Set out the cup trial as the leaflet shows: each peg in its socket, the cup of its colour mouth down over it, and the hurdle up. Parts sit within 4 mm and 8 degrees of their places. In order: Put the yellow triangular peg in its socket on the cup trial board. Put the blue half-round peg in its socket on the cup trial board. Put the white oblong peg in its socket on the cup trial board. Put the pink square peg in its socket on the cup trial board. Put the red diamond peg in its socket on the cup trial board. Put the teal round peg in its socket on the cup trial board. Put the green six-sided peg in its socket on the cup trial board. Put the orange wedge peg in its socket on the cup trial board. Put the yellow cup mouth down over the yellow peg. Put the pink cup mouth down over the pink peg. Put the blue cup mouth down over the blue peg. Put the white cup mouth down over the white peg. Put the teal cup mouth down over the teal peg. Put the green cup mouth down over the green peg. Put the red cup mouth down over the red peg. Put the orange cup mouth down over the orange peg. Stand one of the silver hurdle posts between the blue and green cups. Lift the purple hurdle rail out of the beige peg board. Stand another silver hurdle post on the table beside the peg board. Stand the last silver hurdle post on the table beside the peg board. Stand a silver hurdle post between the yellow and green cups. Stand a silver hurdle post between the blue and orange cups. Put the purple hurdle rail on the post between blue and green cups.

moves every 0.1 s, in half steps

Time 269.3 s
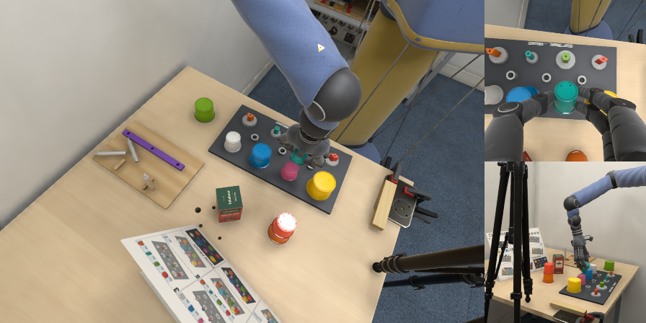C560 R553659353517593532588500453035t500471676i515529678m485528678e478534400

R462490607550502475500
R462496607550502475500e498508506
R462508605550500475500e504510482
R466534595544500477500e509520460
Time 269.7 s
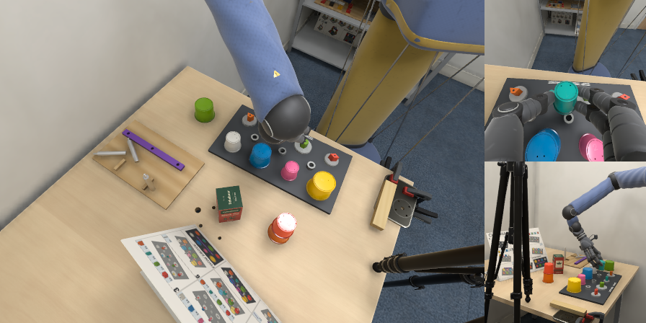C560 R545660377534571562588500452035t500471676i515529678m485528678e478535404

R470558583538500481500e517528442
R481568552524500490500
R494566522510498496500
R500548508502498500500
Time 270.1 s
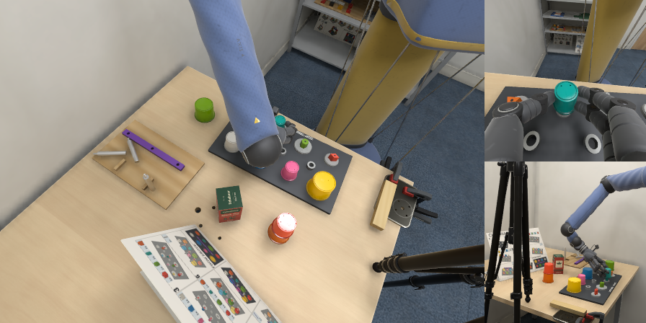C560 R541675387539558572588500453035t500471676i515529678m485528678e481542393

R502526502
R502512502
hold
hold
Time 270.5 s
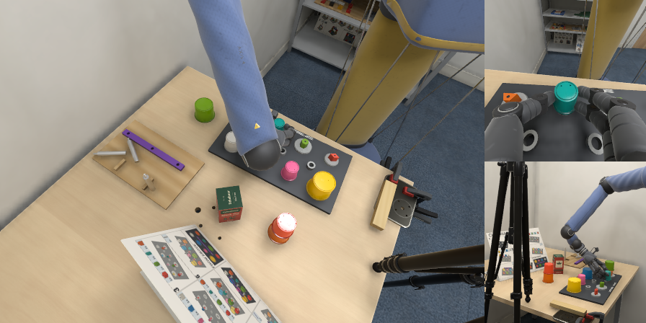C560 R541678387538558572588501452035t500471676i515529678m485528678e482544391

hold
hold
R500498502498500502500
R498502500494500502500
R498504498494500502500
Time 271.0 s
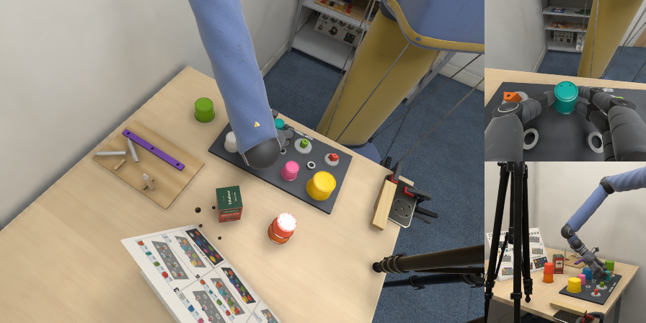C560 R541678386538560570588500453035t500471676i515529678m485528678e481543392

R500506500
R502508502
R502510502
R502508502
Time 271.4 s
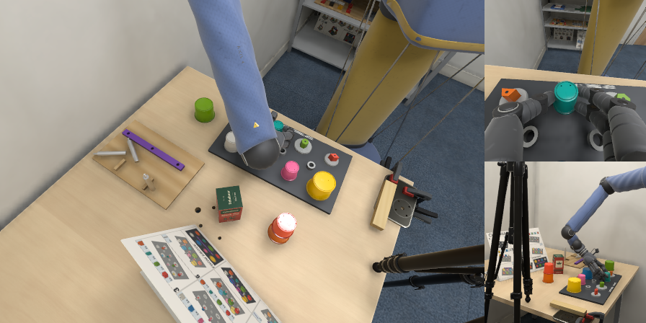C560 R541680386537561570588500452035t500471676i515529678m485528678e482544392

R502508502
R502508502
R502506502
R502502500
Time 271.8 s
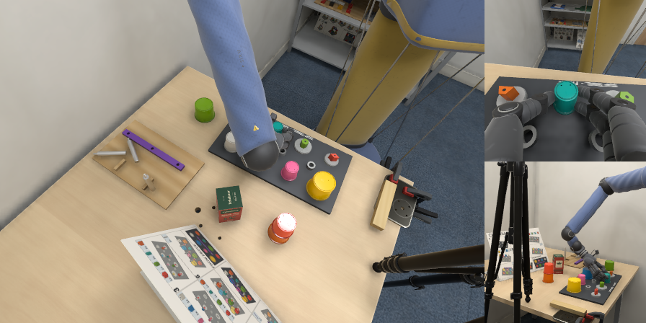C560 R541682386537561570588500453035t500471676i515529678m485528678e482545391

R502496502
R502496502
hold
hold
hold
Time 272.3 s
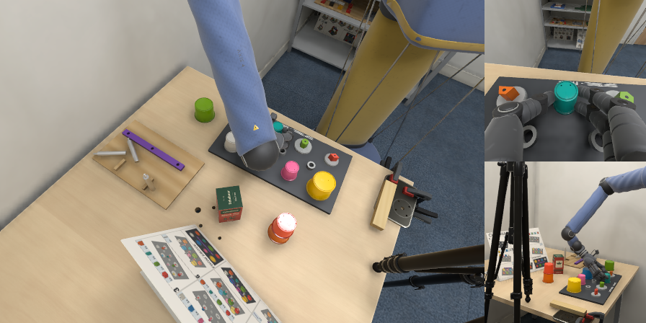C560 R541682386537561570588500452035t500471676i515529678m485528678e482545391

hold
R502496500t500505498i500496499m500497499
Rt500501500i500499500m500499500
R502496502t500499500i500501500m500501500
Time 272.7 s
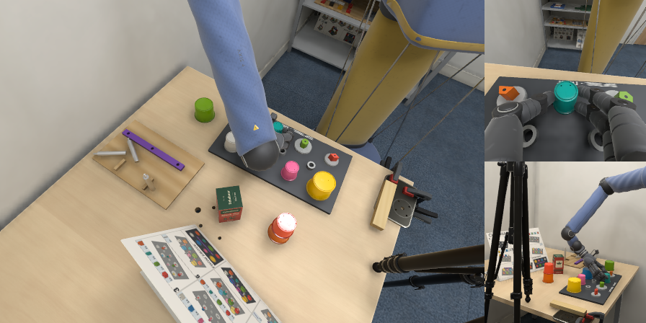C560 R541682386537561570588500452036t500470677i515529678m485528678e482545391

Rt500497500i500503500m500503500
Rt500496500i500504500m500504500
Rt500495500i500505500m500505500
Ri500503500m500504500
